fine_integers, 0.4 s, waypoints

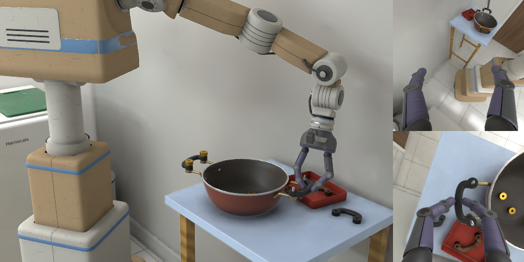R 22 -702 902, -33 10 -94, 26 97 1, 11, tips 0 -14 146, 0 13 146. L 360 96 1129, -9 -74 -66, -98 -5 19, 126, tips 0 75 146, 0 -74 147. Base. Camera -1151 -808 1459, 89 31 -33, 33 -94 -1
2209,-70174,90160,-3603,-27680,-741,1095,0,-1444,14586,0,1311,14637,36035,9640,112936,17836,-15615,5979,12610,0,7457,14601,0,-7409,14653,0,0,0

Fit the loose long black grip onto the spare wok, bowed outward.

2212,-70183,90158,-3601,-27678,-755,2418,0,-2310,14613,0,2245,14663,36027,9622,112927,17830,-15616,5986,12610,0,7458,14600,0,-7410,14652,30,8,4
